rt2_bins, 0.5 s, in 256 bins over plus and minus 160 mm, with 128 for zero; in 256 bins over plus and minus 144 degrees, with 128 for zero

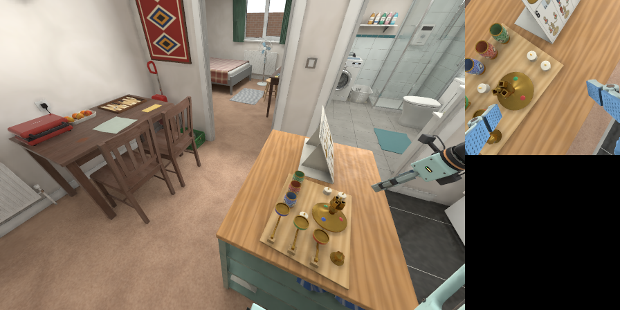R 608 -169 1044, 28 29 -92, 72 -69 0, 138. Base. Camera -2 171 1507, 71 33 -63, 42 -91 0

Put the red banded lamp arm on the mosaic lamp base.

0 76 163 97 123 132 115 74 128 128 128
